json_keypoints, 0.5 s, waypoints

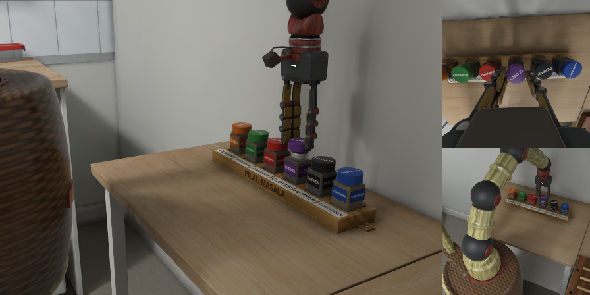R 649 177 127, 1 0 -100, 37 -93 0, 47. Base. Camera 325 -761 416, 16 94 -31, 99 -16 1
{"arm": {"points": [647.8, 176.8, 246.6, 636.5, 208.0, 126.5, 660.9, 145.9, 126.7]}, "base": [0.0, 0.0, 0.000]}

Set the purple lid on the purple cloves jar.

{"arm": {"points": [647.3, 176.2, 230.8, 637.0, 205.4, 110.7, 659.9, 147.2, 110.9]}, "base": [0.1, 0.0, 0.000]}
